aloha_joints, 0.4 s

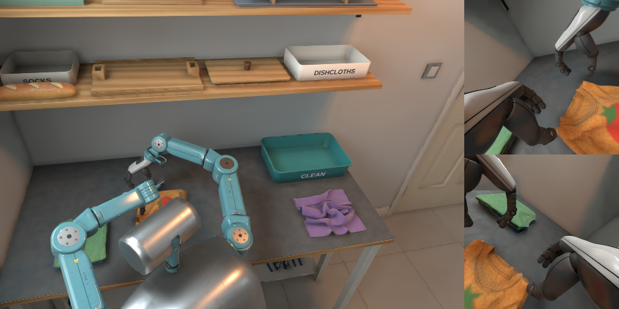R joints 126 41 -94 71 120 -67 -25, 673 -195 882, -11 8 -99, 58 82 0, 43, tips 15 18 124, 21 76 125, 4 77 125. L joints 135 -6 -93 87 77 -95 119, 559 -100 893, 7 -16 -98, -91 -42 0, 43, tips 15 -18 124, 21 -76 125, 4 -76 125. Torso joints 79. Base. Camera -288 316 1950, 51 -57 -64, -71 -70 7
[2.365, -0.104, -1.621, 1.518, 1.340, -1.657, 2.078, 0.45, 0.015, -0.018, 0.124, 0.021, -0.076, 0.125, 0.004, -0.076, 0.125, 2.193, 0.715, -1.639, 1.232, 2.101, -1.178, -0.443, 0.45, 0.015, 0.018, 0.124, 0.021, 0.076, 0.125, 0.004, 0.077, 0.125, 0.079, 0.000, 0.000, 0.000]

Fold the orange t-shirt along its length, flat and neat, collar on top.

[2.332, -0.203, -1.660, 1.380, 1.346, -1.732, 2.208, 0.45, 0.015, -0.018, 0.124, 0.021, -0.076, 0.125, 0.004, -0.076, 0.125, 2.154, 0.679, -1.618, 1.172, 2.137, -1.213, -0.516, 0.46, 0.015, 0.018, 0.124, 0.021, 0.076, 0.125, 0.004, 0.077, 0.125, 0.079, 0.000, 0.000, 0.000]
